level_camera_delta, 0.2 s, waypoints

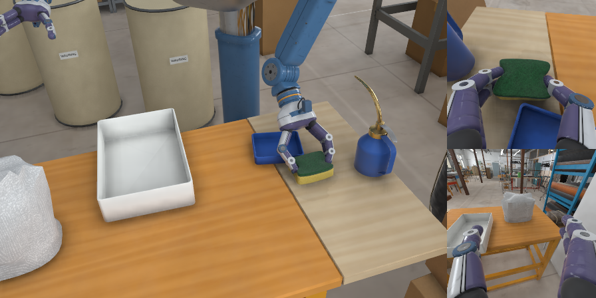R -531 411 1004, 5 18 -98, -99 -9 -6, 126, tips 0 -75 146, 12 74 147, -12 74 147. L 172 651 746, 25 61 -75, -95 0 -31, 66, tips 0 44 145, 12 -37 147, -12 -40 147. Camera 1537, -3 63 78, 100 5 0

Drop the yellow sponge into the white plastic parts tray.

R500501499500500500500i500500500m500500500 L477502491501506500485t500495500i500503500m500503500
